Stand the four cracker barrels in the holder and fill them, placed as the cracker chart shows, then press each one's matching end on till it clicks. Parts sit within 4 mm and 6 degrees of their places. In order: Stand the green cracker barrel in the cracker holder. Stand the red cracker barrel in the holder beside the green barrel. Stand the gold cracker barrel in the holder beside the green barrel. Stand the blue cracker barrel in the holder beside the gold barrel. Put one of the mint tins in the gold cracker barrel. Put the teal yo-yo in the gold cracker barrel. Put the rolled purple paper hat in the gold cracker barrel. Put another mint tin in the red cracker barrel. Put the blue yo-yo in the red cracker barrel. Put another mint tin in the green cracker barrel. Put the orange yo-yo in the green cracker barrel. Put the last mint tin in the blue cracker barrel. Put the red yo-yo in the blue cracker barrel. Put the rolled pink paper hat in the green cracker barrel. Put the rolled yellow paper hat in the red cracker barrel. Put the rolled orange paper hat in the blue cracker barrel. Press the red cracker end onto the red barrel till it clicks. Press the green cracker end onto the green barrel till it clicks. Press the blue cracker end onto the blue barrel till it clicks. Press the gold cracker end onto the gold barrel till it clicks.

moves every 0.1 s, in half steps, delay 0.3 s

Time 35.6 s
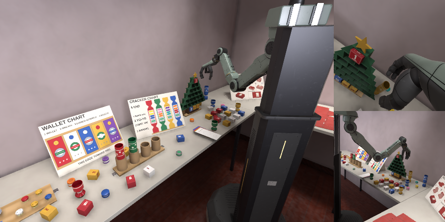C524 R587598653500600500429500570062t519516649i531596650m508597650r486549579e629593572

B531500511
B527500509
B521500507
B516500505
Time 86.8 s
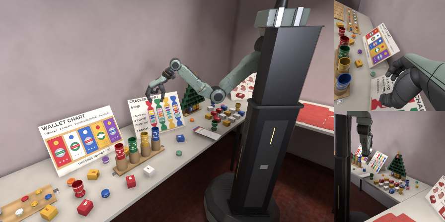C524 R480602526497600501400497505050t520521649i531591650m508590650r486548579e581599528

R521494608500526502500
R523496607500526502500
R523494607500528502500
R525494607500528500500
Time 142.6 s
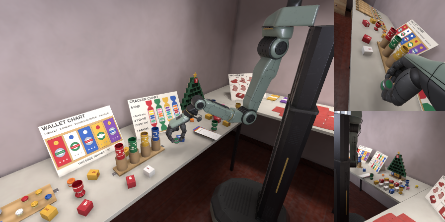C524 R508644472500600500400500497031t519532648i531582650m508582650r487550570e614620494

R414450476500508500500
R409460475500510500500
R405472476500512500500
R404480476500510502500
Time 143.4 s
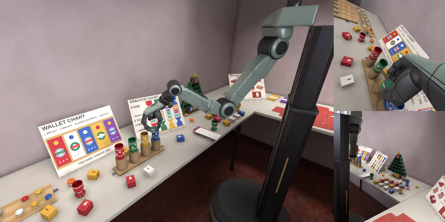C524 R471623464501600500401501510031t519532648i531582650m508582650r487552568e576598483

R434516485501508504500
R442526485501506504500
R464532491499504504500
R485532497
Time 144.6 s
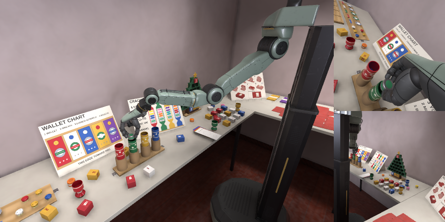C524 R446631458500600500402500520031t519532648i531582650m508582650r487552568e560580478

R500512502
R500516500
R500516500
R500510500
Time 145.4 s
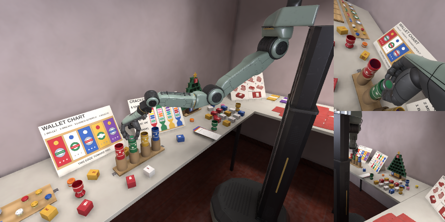C524 R447634458500600500402500520031t519532648i531582650m508582649r487552568e561581478

Rt500499500i500501500m500501500
hold
R500502500i500502500m500502500
Rt500499500m500502500
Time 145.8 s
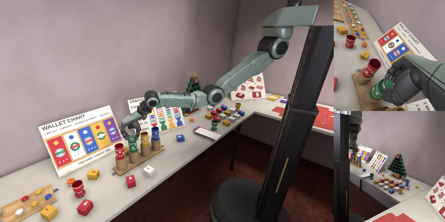C524 R447634458500600500402500520033t519530649i531582650m508582649r487552568e561581478

Rt500496500i500505500m500506501
Rt500492500i500507500m500510501r500498505
Rm500511501r500499506
Rr500499506
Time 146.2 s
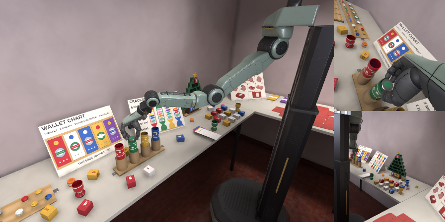C524 R447634458500600500402500520037t519529649i531585650m508584649r487552568e561581478

Rm499500500r500499506
Rm500497500r500498505
Rr500499504
Rr500499502
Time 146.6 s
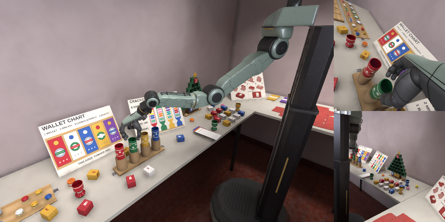C524 R447635458500600500402500520051t519522649i531591650m508594650r487550576e561581478

R503492504500502500500
R507478513
R518470531500502500500
R534472557500504500500
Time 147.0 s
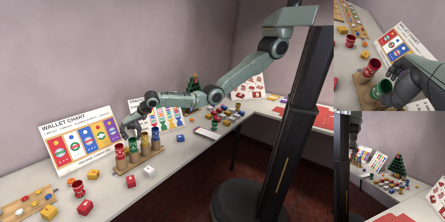C524 R447634458500600500402500520050t519522649i531591650m508591650r487548580e561581478

R545480575500506500500
R554486585500508498500
R558490588500510498500
R563494589502510498500
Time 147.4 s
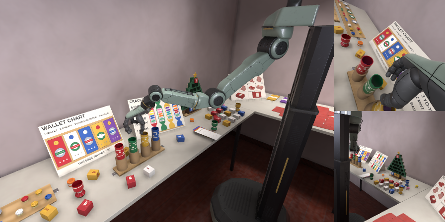C524 R453628469499600500403499524050t519522649i531591650m508591650r487548580e567590484

R567496589502510498500
R568496586500510498500
R572498586500510498500
R574498583502510498500
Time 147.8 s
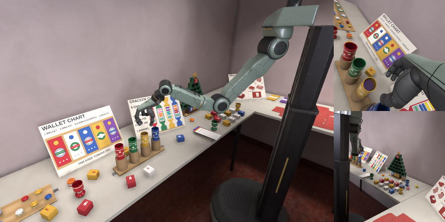C524 R467626488499600500405499531050t519522649i531591650m508591650r487548580e578601492

R573500581502510498500
R575500581501512496500
R577502580501512496500
R579502578500512498500
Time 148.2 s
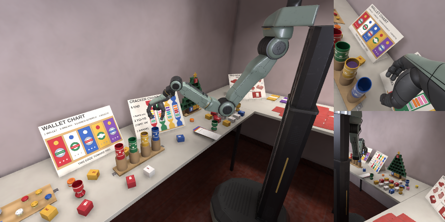C524 R484625506498600500407499538050t519522649i531591650m508591650r487548580e590610499

R579502578500512498500
R579504578502512498500
R579506578502514498500
R577508579502514498500
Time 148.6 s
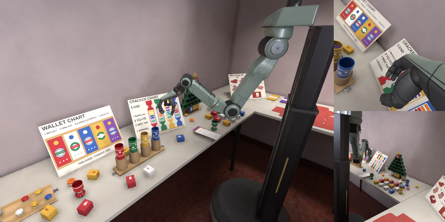C524 R501625523499600499411499546050t519522649i531591650m508591650r487548580e602616505

R575510579500516498500
R573512581500516498500
R570516584502516498500
R566522585502518498500
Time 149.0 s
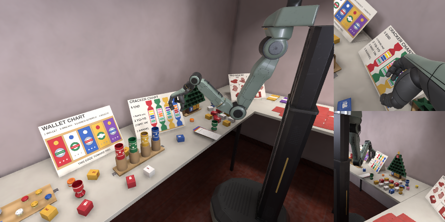C524 R518627540499600499417500555050t519522649i531591650m508591650r487548580e614620508

R560528588502518498500
R556532589502518500500
R552542588502518500500
R547552582502516500500
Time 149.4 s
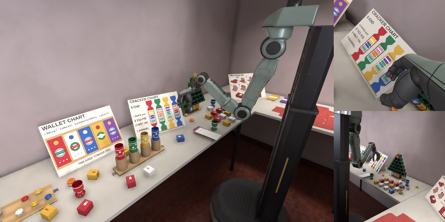C524 R533631559500600500425500566050t519522649i531591650m508591650r487548580e623622509

R544562577502514498500
R540572567502514500500
R533582555502512500500
R524582538502508500500
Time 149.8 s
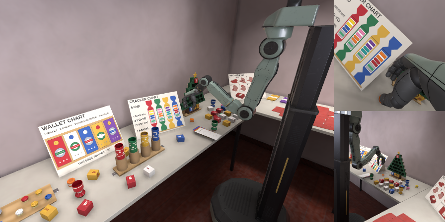C524 R545642577500600499433501574050t519522649i531591650m508591650r487548580e628623510

R513574524
R506562511502502500500
R502546502
R500522500
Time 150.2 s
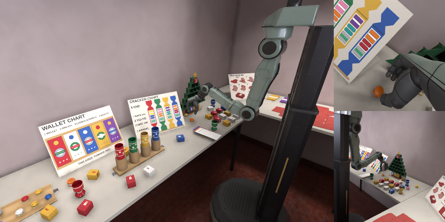C524 R550659586500600499438501578050t519522649i531591650m508591650r487548580e633623508

R500506500
hold
hold
R496520501
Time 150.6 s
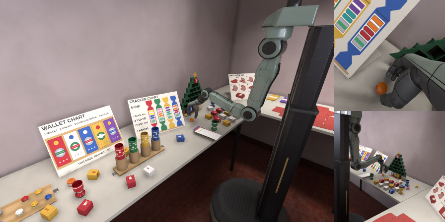C524 R551665587500600500438500579050t519522649i531591650m508591650r487548580e634623507

R494542501500500502500
R496546501
R498536500
R500520498
hold
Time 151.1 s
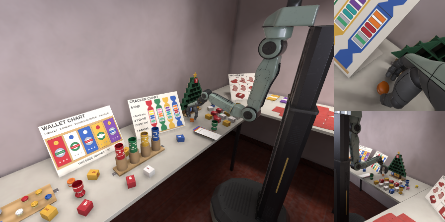C524 R550671587500600500438500579050t519522649i531591650m508591650r487548580e634624507

hold
hold
Rt500503500i500497500m500497500
Rt500505500i500495500m500495500
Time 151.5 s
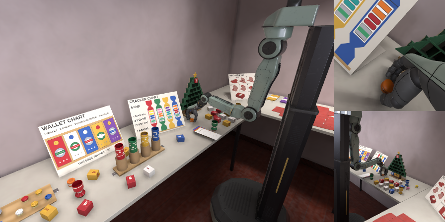C524 R550675587500600500438500579050t519522649i531591650m508591650r487548580e634624506

Ri500495500m500495500
Rt500504500i500495500m500495500
Rt500504500i500495500m500495500
Ri500495500m500495500
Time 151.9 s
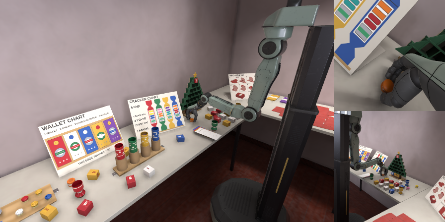C524 R550675587500600500438500579041t519526649i531586650m508586650r487548580e634624506

Rt500504500i500495500m500495500
Rt500499500i500495500m500499500
Ri500498500m500501500
Rt500505499m500498499
